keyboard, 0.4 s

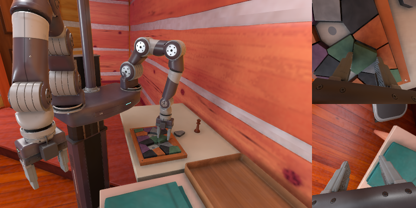R -269 363 349, -1 100 1, 60 0 80, 65. L 77 554 852, 0 100 0, 95 0 -32, 50. Base. Camera 614, 2 38 93, 100 -5 0

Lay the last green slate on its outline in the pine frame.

L> f14 x8
